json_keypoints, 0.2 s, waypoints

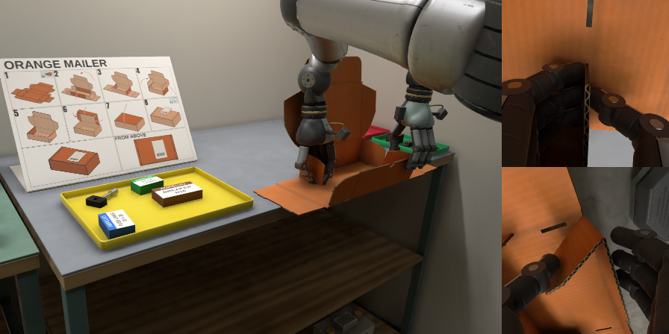R 543 -171 60, 0 5 -100, -100 4 0, 47, tips 0 -33 144, 23 31 146, 0 32 147, -23 33 147. L 605 58 18, -11 -3 -99, -20 98 -1, 0, tips 0 9 141, 23 -9 145, 0 -7 144, -23 -6 141. Base. Camera -157 633 367, 83 -44 -33, -45 -89 5
{"right": {"points": [543.2, -176.9, 180.3, 576.8, -172.5, 60.3, 509.5, -169.6, 60.5], "thumb": [0.0, -33.2, 144.3], "index": [23.0, 31.2, 146.5], "middle": [0.0, 31.8, 146.8], "ring": [-23.0, 33.4, 146.7]}, "left": {"points": [618.2, 61.7, 137.0, 602.7, 67.7, 17.8, 606.6, 48.1, 17.9], "thumb": [0.0, 8.8, 141.2], "index": [23.0, -8.8, 145.2], "middle": [0.0, -7.3, 143.8], "ring": [-23.0, -5.9, 141.4]}, "base": [0.0, 0.0, 0.000]}

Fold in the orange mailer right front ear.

{"right": {"points": [554.9, -210.4, 179.6, 587.0, -195.4, 60.2, 521.0, -206.0, 59.8], "thumb": [0.0, -33.0, 144.2], "index": [23.0, 31.7, 146.9], "middle": [0.0, 31.2, 147.1], "ring": [-23.0, 29.5, 146.6]}, "left": {"points": [618.1, 63.8, 115.8, 597.7, 70.5, -2.7, 601.6, 50.9, -2.8], "thumb": [0.0, 4.1, 140.3], "index": [23.0, -6.0, 144.5], "middle": [0.0, -6.8, 144.4], "ring": [-23.0, -7.1, 144.6]}, "base": [0.1, 0.0, 0.000]}
